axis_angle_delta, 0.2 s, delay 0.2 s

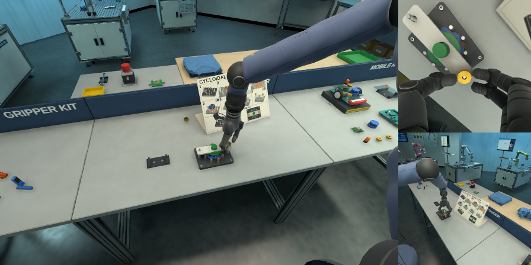R 705 -298 78, 1 1 -100, 73 -68 0, 27, tips 0 -26 159, 15 24 160, -15 24 161. Base. Head -13 44. Camera 137 -25 753, 70 -16 -70, -23 -97 0

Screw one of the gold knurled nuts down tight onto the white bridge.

position: 0.0 -0.1 -0.1; rotation: 0.04 0.04 -1.00 3.4; gripper: 1.9; thumb: 0.0 0.5 -0.1; index: 0.0 -0.5 0.0; middle: 0.0 -0.6 -0.1
base: 0.0 0.0 0.0
